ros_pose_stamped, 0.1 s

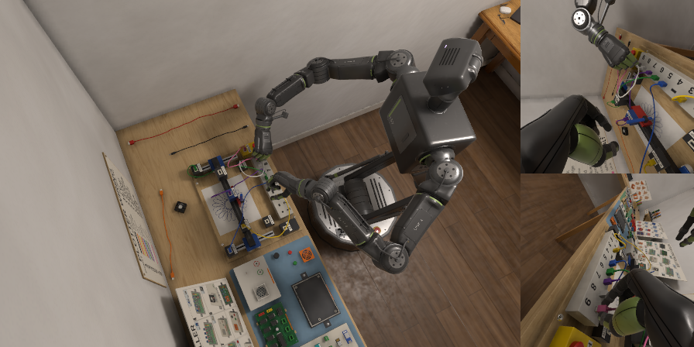R 594 -75 66, 42 14 -90, -19 98 6, 0, tips 14 37 124, 16 58 125, 7 45 63, -10 43 56, -22 42 51. L 586 143 231, 64 17 -75, -25 97 0, 8, tips 15 -30 125, 15 -64 125, 6 -43 74, -10 -40 66, -21 -39 59. Base. Camera 734 544 1424, -9 -37 -92, -98 17 3
right_pose: {position: {x: 0.5942, y: -0.0755, z: 0.0665}, orientation: {x: -0.087, y: 0.970, z: 0.050, w: 0.221}}
right_gripper: {position: 0.0000}
right_thumb: {thumb_x: 0.0136, thumb_y: 0.0367, thumb_z: 0.1240}
right_index: {index_x: 0.0164, index_y: 0.0579, index_z: 0.1253}
right_middle: {middle_x: 0.0068, middle_y: 0.0450, middle_z: 0.0630}
right_ring: {ring_x: -0.0101, ring_y: 0.0431, ring_z: 0.0558}
right_little: {little_x: -0.0218, little_y: 0.0417, little_z: 0.0512}
left_pose: {position: {x: 0.5857, y: 0.1429, z: 0.2306}, orientation: {x: -0.118, y: 0.927, z: 0.045, w: 0.352}}
left_gripper: {position: 0.0083}
left_thumb: {thumb_x: 0.0147, thumb_y: -0.0303, thumb_z: 0.1246}
left_index: {index_x: 0.0152, index_y: -0.0639, index_z: 0.1254}
left_middle: {middle_x: 0.0061, middle_y: -0.0432, middle_z: 0.0739}
left_ring: {ring_x: -0.0099, ring_y: -0.0402, ring_z: 0.0660}
left_little: {little_x: -0.0210, little_y: -0.0388, little_z: 0.0594}
base: {forward: 0.0000, left: 0.0000, turn_left: 0.000}

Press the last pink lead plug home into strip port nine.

right_pose: {position: {x: 0.5943, y: -0.0771, z: 0.0613}, orientation: {x: -0.087, y: 0.971, z: 0.048, w: 0.218}}
right_gripper: {position: 0.0004}
right_thumb: {thumb_x: 0.0196, thumb_y: 0.0527, thumb_z: 0.1190}
right_index: {index_x: 0.0194, index_y: 0.0409, index_z: 0.1183}
right_middle: {middle_x: 0.0067, middle_y: 0.0444, middle_z: 0.0635}
right_ring: {ring_x: -0.0102, ring_y: 0.0434, ring_z: 0.0555}
right_little: {little_x: -0.0214, little_y: 0.0417, little_z: 0.0512}
left_pose: {position: {x: 0.5863, y: 0.1428, z: 0.2302}, orientation: {x: -0.118, y: 0.927, z: 0.045, w: 0.352}}
left_gripper: {position: 0.0081}
left_thumb: {thumb_x: 0.0147, thumb_y: -0.0304, thumb_z: 0.1246}
left_index: {index_x: 0.0150, index_y: -0.0636, index_z: 0.1254}
left_middle: {middle_x: 0.0060, middle_y: -0.0433, middle_z: 0.0742}
left_ring: {ring_x: -0.0100, ring_y: -0.0398, ring_z: 0.0660}
left_little: {little_x: -0.0207, little_y: -0.0388, little_z: 0.0594}
